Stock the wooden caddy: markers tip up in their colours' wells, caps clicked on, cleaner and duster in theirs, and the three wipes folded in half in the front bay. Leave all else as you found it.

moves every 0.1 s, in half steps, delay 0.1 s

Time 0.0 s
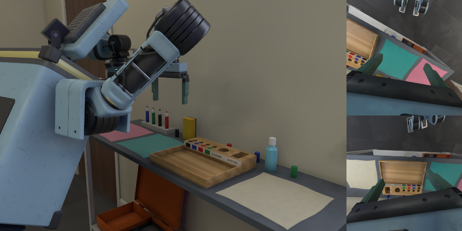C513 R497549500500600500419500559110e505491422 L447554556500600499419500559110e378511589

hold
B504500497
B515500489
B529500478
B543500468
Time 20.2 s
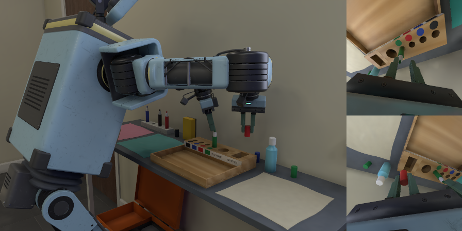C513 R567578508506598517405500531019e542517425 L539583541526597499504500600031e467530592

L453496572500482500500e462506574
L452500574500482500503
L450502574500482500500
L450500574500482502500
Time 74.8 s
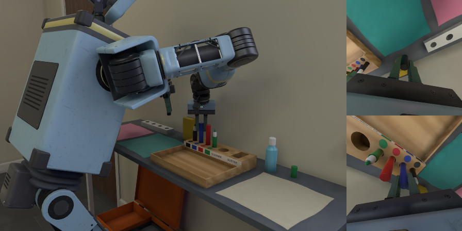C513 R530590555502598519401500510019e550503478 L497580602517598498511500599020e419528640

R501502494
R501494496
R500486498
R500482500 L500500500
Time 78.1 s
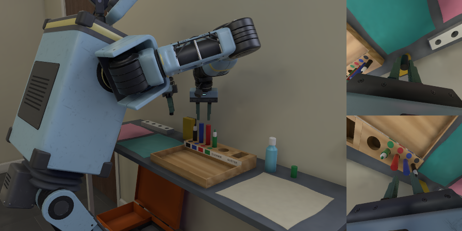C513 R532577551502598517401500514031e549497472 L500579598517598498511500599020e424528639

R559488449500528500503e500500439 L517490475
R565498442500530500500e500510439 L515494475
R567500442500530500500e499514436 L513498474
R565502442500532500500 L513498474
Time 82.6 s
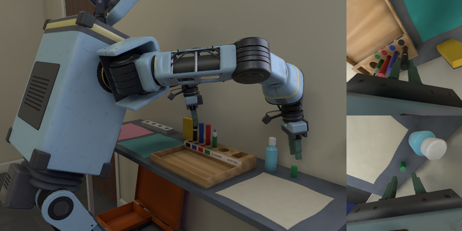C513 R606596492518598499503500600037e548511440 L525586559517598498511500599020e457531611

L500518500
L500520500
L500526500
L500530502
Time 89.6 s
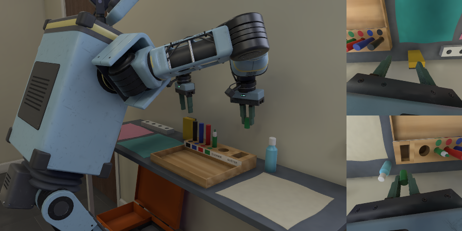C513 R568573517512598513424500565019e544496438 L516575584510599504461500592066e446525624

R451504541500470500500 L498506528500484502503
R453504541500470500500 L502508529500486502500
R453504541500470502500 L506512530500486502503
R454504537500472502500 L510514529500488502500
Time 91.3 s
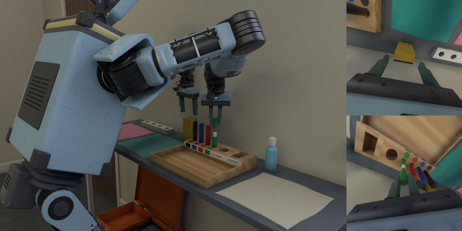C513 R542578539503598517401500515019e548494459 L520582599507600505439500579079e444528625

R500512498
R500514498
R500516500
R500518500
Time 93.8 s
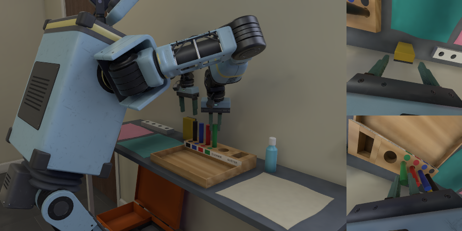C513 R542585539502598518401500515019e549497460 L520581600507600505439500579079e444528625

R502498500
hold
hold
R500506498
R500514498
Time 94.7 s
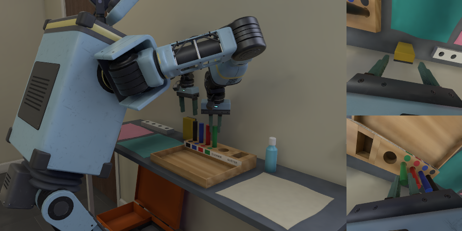C513 R542587539502598517401500515019e549497461 L520581600507600505439500579079e444528625

R500500498
hold
R500500498500500500512
hold
hold
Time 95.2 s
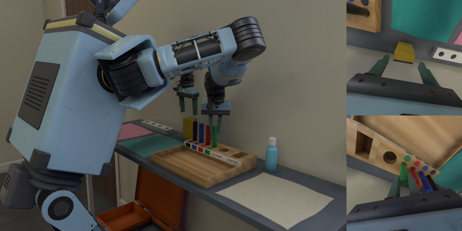C513 R542587539502598518401500515023e549498461 L520581600507600505439500579079e444528625

hold
hold
hold
hold
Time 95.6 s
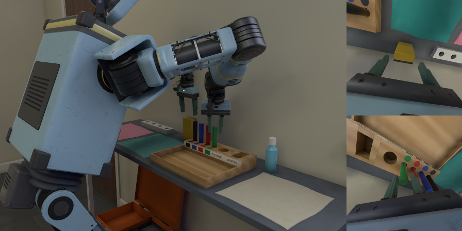C513 R542587539502598517401500515031e549498461 L520581600507600505439500579079e444528625

R500490500
R500476498
R499462496
R502454492500502500505
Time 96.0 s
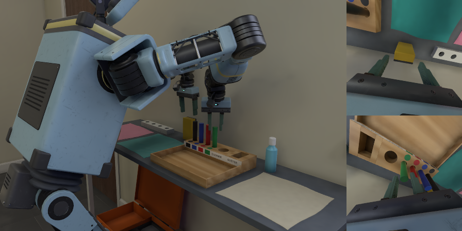C513 R542584538503598517401500515031e549496460 L520582600507600505439500579079e444528625

R516456481500508500500
R533468466498516500509
R550484453500522500500e494512448
R561494443500526500507
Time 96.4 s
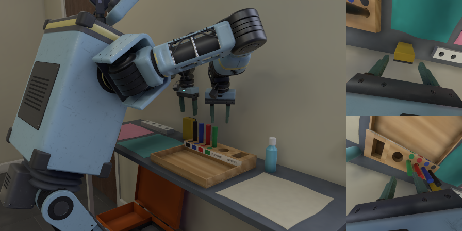C513 R547575533504598517403500524044e547493453 L520581600507600505439500579079e444528625

R563500439500528500500
R563500439500528500508
R563502441500526500500
R562502445500528500503
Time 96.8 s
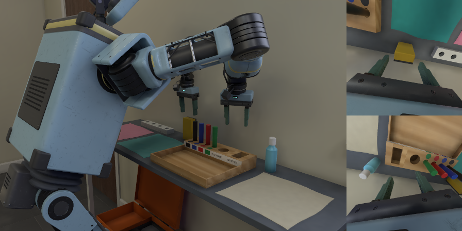C513 R562575520507598516410500543059e545497440 L520582599507600505439500579079e444528625

R561504449498530500500
R560504455498530500500
R560506465500530500500e498514487
R559508471500530500500
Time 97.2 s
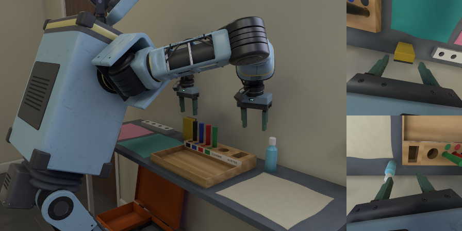C513 R575576510511598514422500562062e543499433 L520582599507600505439500579079e444528625

R554514474500530500500
R547522481500526498500
R535536491500516498500 L500500500
R520542502
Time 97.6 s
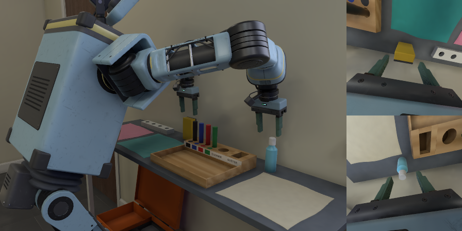C513 R587580505514598511436500577062e544502434 L520581599507600505439500579079e444528626

R511538504
R505528503
R502514502
hold
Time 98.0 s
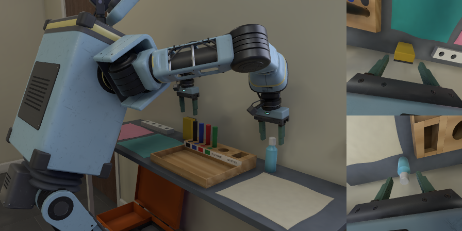C513 R589587506514598511437500578062e546504437 L520581599507600505439500579079e444528625

hold
R502506500 L502508500
R504514503 L502516502500498500500
R504522503 L504526503500496500500
R503528505500500500497 L505532503500496500500
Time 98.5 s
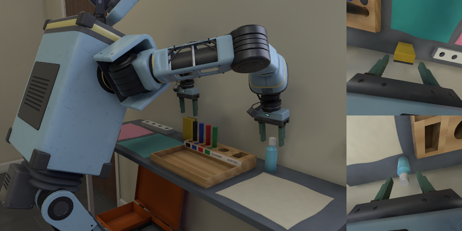C513 R589589506514598511437500578062e546504438 L520583600507600505438500579079e445529625

R504530503 L504534501500496500500
R504530503500500500497 L502534500500498500497
R502530502 L500536500
R500528500 L500534502
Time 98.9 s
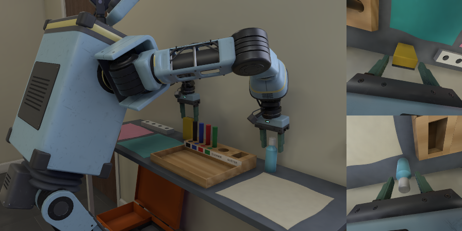C513 R590595507514598511437500578056e548506441 L521590600507600506436500577079e445532624

R500522500 L500528500
R500516500e502512502 L500520500
R500510500 L500510500
hold
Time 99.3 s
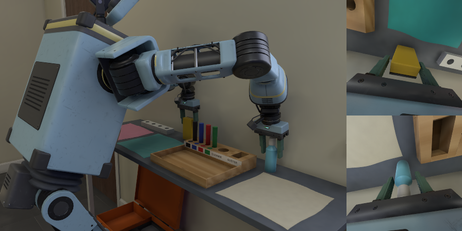C513 R590600507514598511437500578056e548508442 L521597600507600505436500577076e445535624

hold
hold
R500500500500500500496 L500500500500500500496
hold
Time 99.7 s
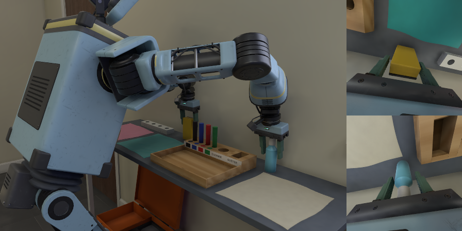C513 R590601507514598511437500578056e549509442 L521597600507600506436500577076e445535624

L500500500500500500496
R500500500500500500496
L500500500500500500496
R500500500500500500496
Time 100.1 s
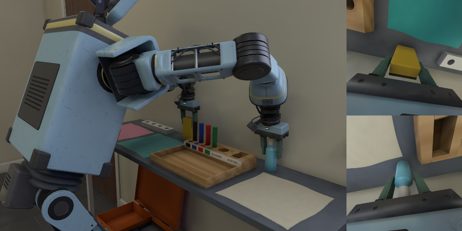C513 R590601507514598511437500578048e549509442 L521597600507600506436500577065e445535624

L500500500500500500496
R500500500500500500496
L500500500500500500496
R500500500500500500496
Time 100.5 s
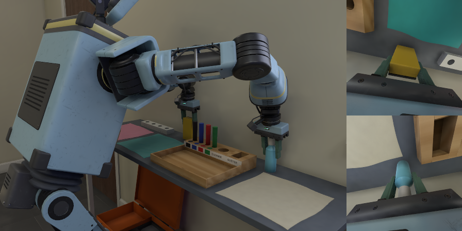C513 R590601507514598511437500578040e549509442 L521597600507600506436500577062e445535624

L500500500500500500496
R500500500500500500496
hold
R500500500500500500496
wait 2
R500490500500500500505
R500480500
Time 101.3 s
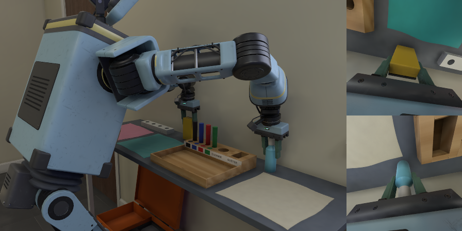C513 R590601507514598511437500578038e549509442 L521597600507600506436500577062e445535624

R500468500
R500458500
R500446500
R496438501
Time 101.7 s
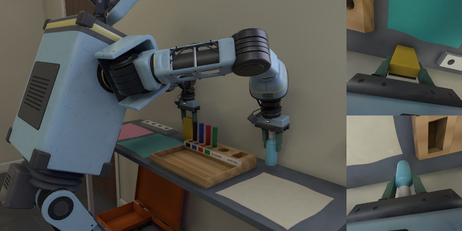C513 R590593507514598511437500578038e548506440 L521597600507600506436500577062e445535624

R489442504500496500500
R482456509500492500500
R468474516500484500500
R459488522500476500500e497496495
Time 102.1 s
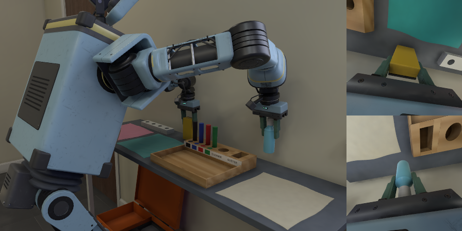C513 R587582508514598512434500575038e546502437 L521597600507600506436500577062e445535624

R452496525500474500500e500500500
R450500525500474500500
R450500526500474500500
R448502526500474500500 L500500500
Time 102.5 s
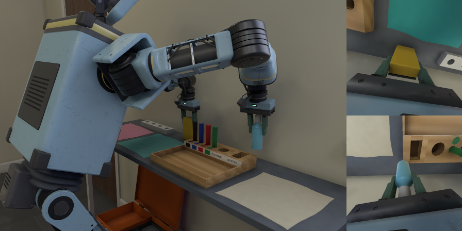C513 R576581513511598514420500560038e545501437 L521597600507600506436500577062e445535624

R448500526500474500500
R450500525500474500500
R450502526500474500500e504500511
R450504526500474500500
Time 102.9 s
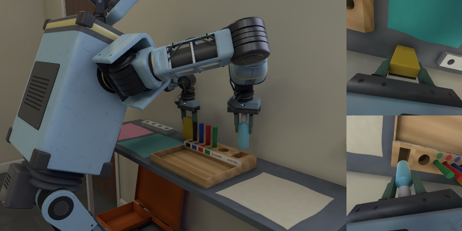C513 R565581519508598516410501543038e545499439 L521597600507600506436500577062e445535624

R451508529500476502500
R455514532500478500500
R461520533500482500500
R470520529500486500500
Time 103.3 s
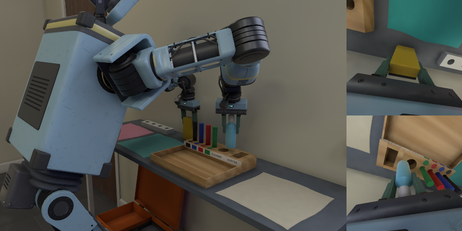C513 R554584525505598517403501526038e547499444 L521597600507600506436500577062e445535624

R479516522502490500500
R487510514502492500500
R493504507
hold
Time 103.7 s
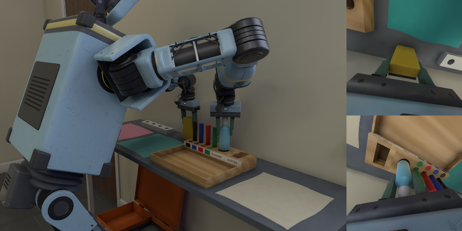C513 R550587529504598518402500519038e548499450 L521597600507600506436500577062e445535624

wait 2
R500502500
R498506502
R498512502
R498514500
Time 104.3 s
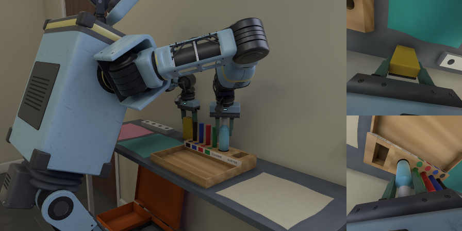C513 R550588530504598518402500519038e548499451 L521597600507600506436500577062e445535624

R500512500
R500510500
hold
hold
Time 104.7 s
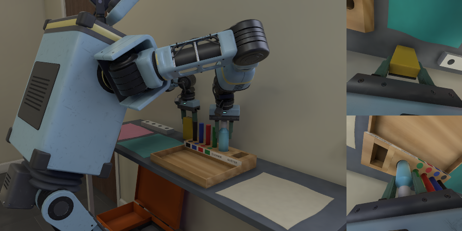C513 R549591530504598518402500519038e549500452 L521597600507600506436500577062e445535624

hold
R500508500
R500518500
R500524500e505516505
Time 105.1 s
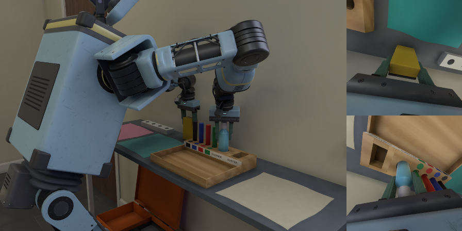C513 R549592530504598518402500519038e549500452 L521597600507600506436500577062e445535624

R500524500
R500522498
R500520500
R500510500
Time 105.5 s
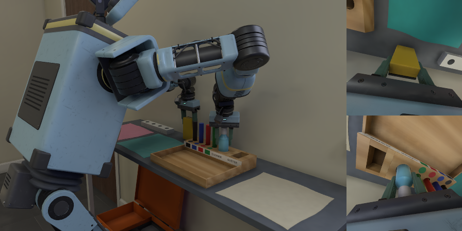C513 R549597530504598518402500519038e550503453 L521597600507600506436500577062e445535623

R500502500
hold
hold
R500502500500500500512
hold
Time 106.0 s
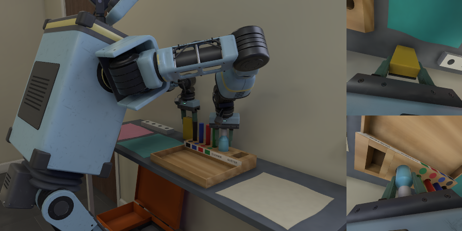C513 R549598530504598518402500519039e550504454 L521597600507600506436500577062e445535623

hold
hold
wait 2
R500492500 L500494500
R500482500 L500486500
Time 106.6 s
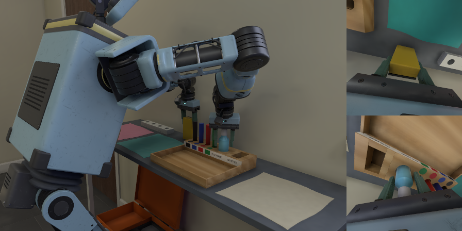C513 R549598530503598518402500519050e550504454 L521597600507600506436500577062e445535624

R500472500 L498476500
R498466498 L498470500
R498458498 L498462500
R500450498 L498458498
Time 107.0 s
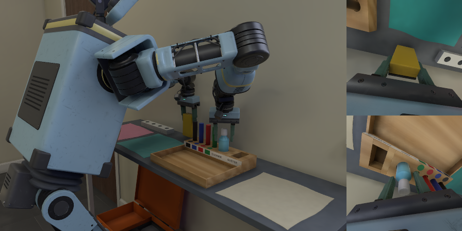C513 R549592529504598518402500519050e549501452 L521591600507600506436500577062e445533624

R498444498 L495458493
R499442496e490482480 L494458489500498500500
R498446489498506502500e490486478 L487466483500488500500
R499458484498514502500 L482476476500480500500
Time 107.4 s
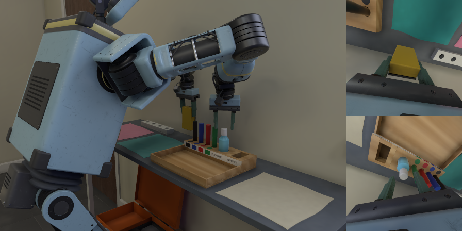C513 R549579529504598518402500520050e547497448 L519582598507600506435500576062e445528625

R500474478500522502500 L478486469500476500500
R500488469499528504500 L475492462500472500500
R501496464497530504500 L473496460500472502500
R501498464497532504500 L473498460498474502500
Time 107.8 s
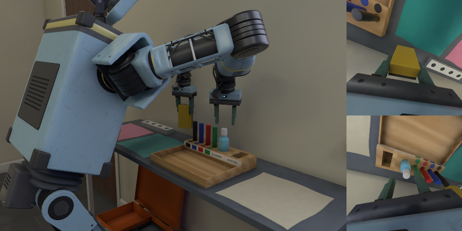C513 R549574523505599516407498537050e545495442 L514579591505600507421500562062e444527625

R499498465499532504500 L473498460498474500500
R499498465500530502500 L473498460500472500500
R499498463497530504500 L473498460500472500500
R501498464497532504497 L473498460500472500500
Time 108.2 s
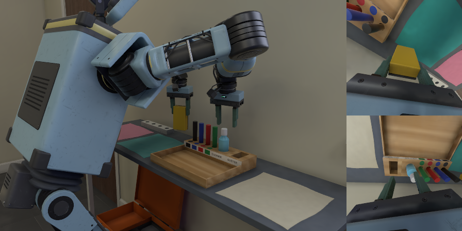C513 R549574515506599514418497558050e543496434 L509579582504600508410500544062e445528625

R499500465497532504500 L473496460500472500500
R499500465497530504500 L475496460500474500500
R501498465497530504500 L475498460500474500500
R499498465499532504500e488522469 L477498461500474502500
